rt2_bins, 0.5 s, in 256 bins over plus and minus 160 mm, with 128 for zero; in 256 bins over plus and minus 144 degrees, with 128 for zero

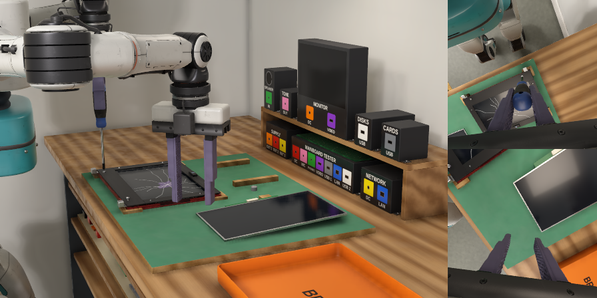R 394 -331 98, 0 0 -100, 82 -57 0, 50. L 291 116 194, 0 0 -100, 18 98 0, 31. Base. Camera 112 -1463 489, 28 93 -25, 96 -29 -2

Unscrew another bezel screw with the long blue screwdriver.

0 128 128 128 128 128 128 155 128 127 121 128 128 116 254 128 128 128
